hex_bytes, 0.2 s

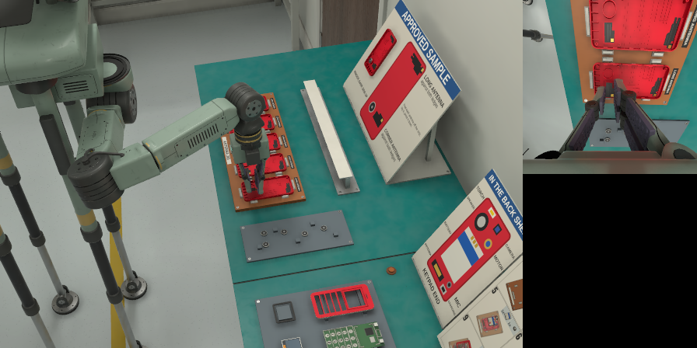R -80 1157 1155, 2 100 -6, 98 -1 20, 13. Base. Camera 1203, -4 70 72, 100 5 0

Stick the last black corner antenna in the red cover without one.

8087F183F7FF7F97CDEE6800800800
